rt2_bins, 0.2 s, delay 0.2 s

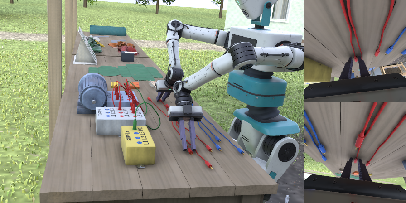R 387 -345 837, -2 -72 -69, 100 -2 0, 22. L 505 287 837, 13 71 -69, -98 19 1, 22. Base. Camera 1062 1375 1369, -33 -90 -29, -94 32 7

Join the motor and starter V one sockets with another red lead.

0 128 128 128 127 129 128 255 128 128 128 128 128 128 247 128 128 128
